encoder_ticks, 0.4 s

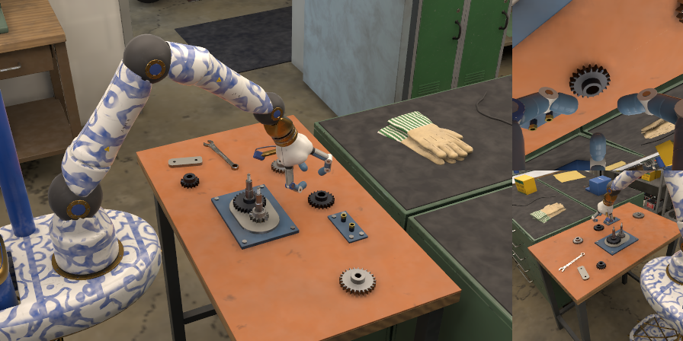R joints 4 27 8 104 -10 22 -18, 627 18 81, 45 2 -89, 78 47 41, 45, tips 0 -31 133, 27 15 132, -27 16 132. Torso joints 509. Base. Camera -25 -1243 1078, 31 76 -57, 92 -39 -2
2096,2360,2136,3234,1938,2296,1841,45,0,-31,133,27,15,132,-27,16,132,509,0,0,2048

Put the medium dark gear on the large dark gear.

2095,2360,2136,3234,1937,2296,1841,45,0,-31,133,27,16,132,-27,16,132,509,2,-10,2048
